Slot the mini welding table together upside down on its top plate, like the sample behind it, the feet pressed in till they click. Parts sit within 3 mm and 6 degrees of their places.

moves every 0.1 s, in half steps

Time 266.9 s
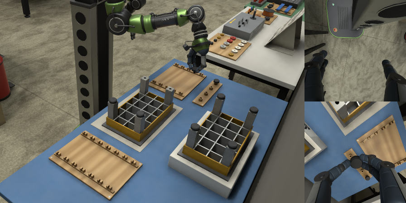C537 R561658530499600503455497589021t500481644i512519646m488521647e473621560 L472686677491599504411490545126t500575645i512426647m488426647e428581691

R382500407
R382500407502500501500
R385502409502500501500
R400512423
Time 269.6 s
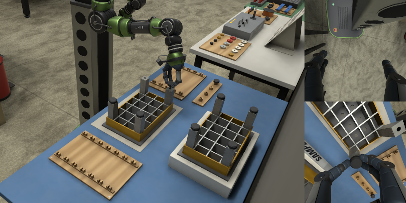C537 R535665508498600505455495589021t500481644i512518646m488521646e454622564 L472686677491599504411490545126t500575645i512426647m488426647e428581691

R501514498
R500514500
R500514500
R499514502
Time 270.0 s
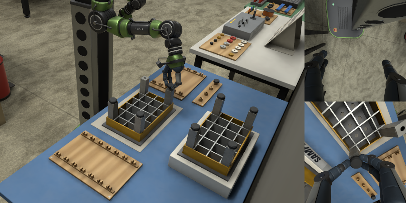C537 R535667508498600505455495589021t500481644i512518646m488521646e454622564 L472686677491599504411490545126t500575645i512426647m488426647e428581691

hold
hold
hold
hold
R500502500t500513496i500489496m500487496
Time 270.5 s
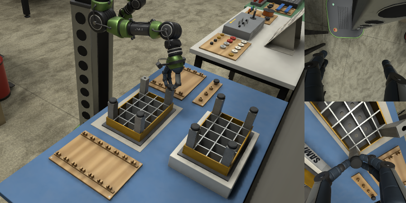C537 R535668508498600505455495589021t500481644i512518646m488521646e454622564 L472686677491599504411490545126t500575645i512426647m488426647e428581691

R500506500t500499500i500499500m500499500
R500504500t500499500i500501500m500501500
R500500500t500498500i500503500m500503500
R500486500496500499500t500498500i500504500m500504500
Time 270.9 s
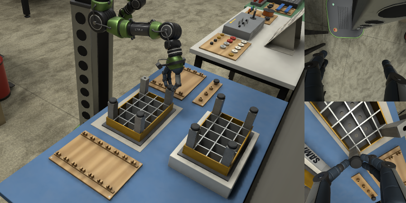C537 R535669508498600505455495589027t500478645i512521646m488523647e454622564 L472686677491599504411490545126t500575645i512426647m488426647e428581691

R502474501490500498500t500495500i500506500m500505500
R502476501t500495500i500506500
R502484501i500504500m500502500
hold
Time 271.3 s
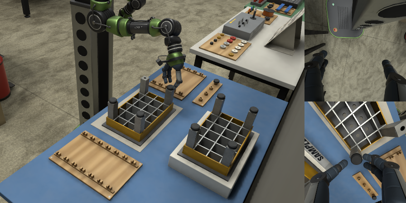C537 R535665508500600501455499589037t500473645i512526646m488527647e453622564 L471686677491599504411490545126t500575645i512426647m488426647e428581691

hold
Rt500499500
hold
R500498500t500504500i500495500m500494500
R500496500
R500494500
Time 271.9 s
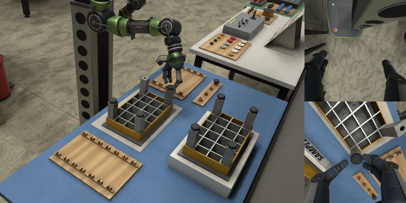C537 R535665508499600500455499589032t500475645i512524646m488523647e453622564 L472686677491599504411490545126t500575645i512426647m488426647e428581691

Rt500504500i500495500m500494500
Rt500504500i500495500m500494500
R500500500t500504500m500494500
R500502500t500504500i500495500m500494499
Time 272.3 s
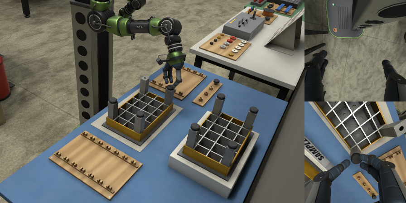C537 R535665508500600500455499589021t500479645i512518646m488517647e453622564 L472686677491599504411490545126t500575645i512426647m488426647e428581691

R500504500t500504500i500495500m500494499
R500506500t500504500m500495500
R500508500t500504500i500495500m500496500
R500512500t500504500i500495500m500497500
